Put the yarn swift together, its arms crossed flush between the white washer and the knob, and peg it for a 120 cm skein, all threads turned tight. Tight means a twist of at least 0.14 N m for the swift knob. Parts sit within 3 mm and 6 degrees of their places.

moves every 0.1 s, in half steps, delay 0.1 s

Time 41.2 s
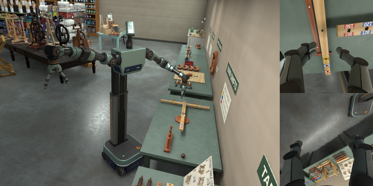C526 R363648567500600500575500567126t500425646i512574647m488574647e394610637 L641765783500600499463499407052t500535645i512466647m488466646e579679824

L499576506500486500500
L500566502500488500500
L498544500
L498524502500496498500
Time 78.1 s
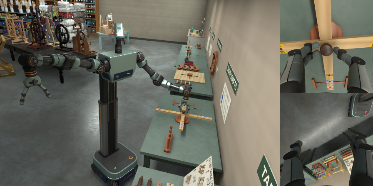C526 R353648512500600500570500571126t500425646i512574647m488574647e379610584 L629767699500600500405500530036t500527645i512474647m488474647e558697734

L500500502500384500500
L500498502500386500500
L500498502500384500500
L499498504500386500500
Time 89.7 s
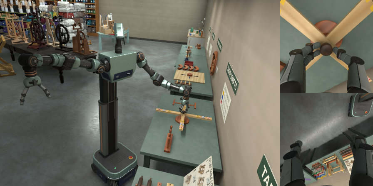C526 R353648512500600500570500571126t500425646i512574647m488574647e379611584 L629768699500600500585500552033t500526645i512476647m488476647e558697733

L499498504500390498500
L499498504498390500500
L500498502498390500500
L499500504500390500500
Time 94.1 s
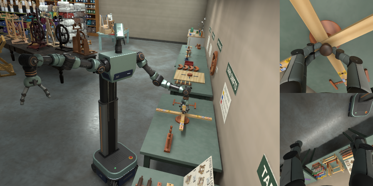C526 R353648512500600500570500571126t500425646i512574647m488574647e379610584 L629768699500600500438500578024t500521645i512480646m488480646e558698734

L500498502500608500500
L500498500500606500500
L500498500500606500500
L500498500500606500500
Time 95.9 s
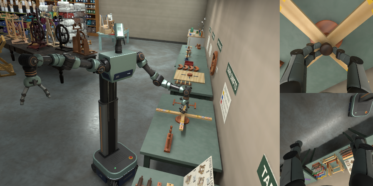C526 R353648512500600500570500571126t500425646i512574647m488574647e379610584 L629768699500600500588500548027t500524645i512478647m488481646e558697733

Lt500503500i500496500m500496500
Lt500506500i500494500m500491500
Lt500506500i500495500
Lt500503500m500495500
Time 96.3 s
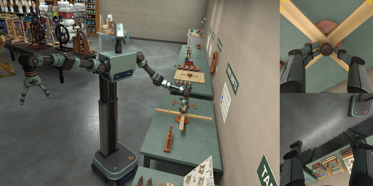C526 R353648512500600500570500571126t500425646i512574647m488574647e379611584 L629768699500600500588500547038t500529645i512474647m488474647e558697734

hold
L500496502
L500486502
L499474504
L498452502
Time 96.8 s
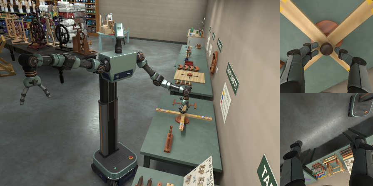C526 R353648512500600500570500571126t500425646i512574647m488574647e379611584 L629767699500600500588500547042t500531645i512471647m488471647e558697734

L493434493i500501500
L478444462500502500500t500496499i500504499m500503499
L461466432t500498500i500501500m500502500
L448486414500504500500t500496499i500504499m500504499
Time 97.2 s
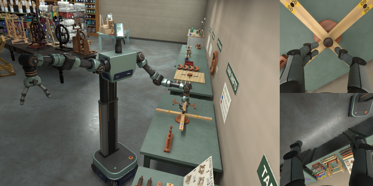C526 R353648512500600500570500571126t500425646i512574647m488574647e379610584 L627756696500600500589500546041t500530645i512472647m488472646e558697736

L445494407t500499500i500500501m500501500
L447500410500502500500t500497500i500503500m500502500
L447500410500504500500t500501501i500499500m500499501
L448500412t500501501m500500501
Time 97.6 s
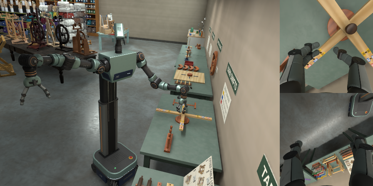C526 R353648512500600500570500571126t500425646i512574647m488574647e379610584 L616755677501600500590499545035t500527645i512474647m488474646e552702724

L448500412500504502500t500501500i500499500
L445500409
L445500407498504500500
L448500412
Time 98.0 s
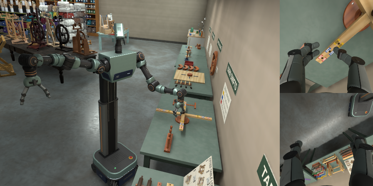C526 R353648512500600500570500571126t500425646i512574647m488574647e379610584 L604755657500600500591500542036t500527645i512474646m488474647e544704709

L449498410500502500500m500501499
L448498414500502500500t500499500
L450498416500504500500
L461500434
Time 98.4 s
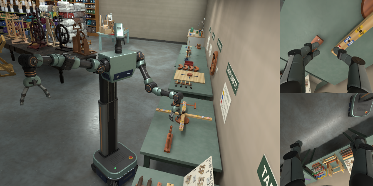C526 R353648511500600500570500571126t500425646i512574647m488574647e379610584 L593755638500600500591500541036t500527645i512474647m488475646e537701695

L470500452498502500500
L484498475
L492498488
L496498497
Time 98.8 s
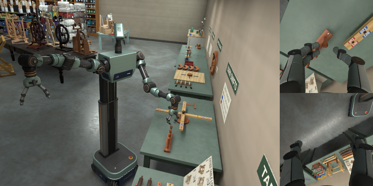C526 R353648511500600500570500571126t500425646i512574647m488574647e379610584 L586755626500600500592499539035t500526645i512474647m488475646e534698687

hold
L500498502
hold
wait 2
L501508504
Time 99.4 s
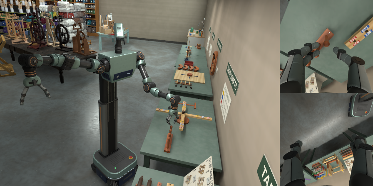C526 R353648511500600500570500571126t500425646i512574647m488574647e379610584 L586755625500600500592500539035t500526645i512474647m488475646e534697686

L503520507
L503528507
L501530504t500497500i500504500m500503500
L500528502t500496500i500505500
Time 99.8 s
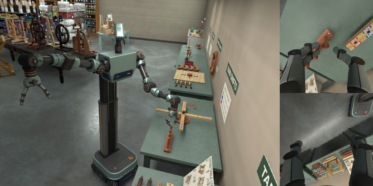C526 R353648512500600500570500571126t500425646i512574647m488574647e379610584 L586759626500600500592500539035t500526645i512474647m488475646e534697687

L500522502i500505500m500504500
L499512504t500496500i500505500m500504500
Lt500496500i500505500
Lt500496500i500505500m500504500
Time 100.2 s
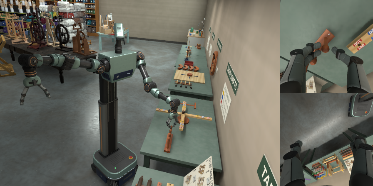C526 R353648511500600500570500571126t500425646i512574647m488574647e379610584 L586764626500600500592500539026t500522645i512479647m488479646e535697687

Lt500496501i500505500m500503501
Lt500496501i500505500m500503501
Lt500496500i500505500m500504500
Lt500494500i500505500m500505500
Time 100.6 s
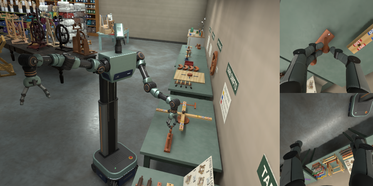C526 R353648512500600500570500571126t500425646i512574647m488574647e379610584 L586764626500600500592500539016t500517646i512485647m488483647e535697687

Lt500498499i500501499m500501499
Lt500487494i500509496m500509496
L500486502t500476488i500517492m500518492
L500472502t500470482i500523488m500524488
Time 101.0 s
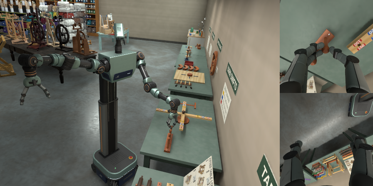C526 R353648512500600500570500571126t500425646i512574647m488574647e379610584 L586764626500600500592500539012t500515646i512487646m488484646e535697687

L501456506t500472483i500522489m500524489
L505448517t500472484m500525489
L519450544500502500500
L532456571
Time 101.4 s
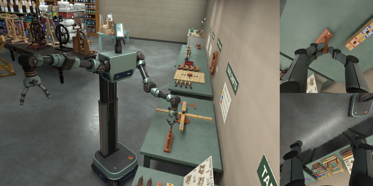C526 R353648511500600500570500571126t500425646i512574647m488574647e379610584 L587756627501600500592500539009t500513644i512489646m488484646e534698687

L541468592500502502500
L543472601500502502500
L542476607502502500500
L539476606502504500500
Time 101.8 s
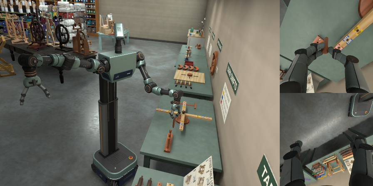C526 R353648512500600500570500571126t500425646i512574647m488574647e379610584 L594749643500600499593500537009t500513644i512489646m488484646e538703699

L530476607
L526474610500502500500
L517476611500504500500
L507476611
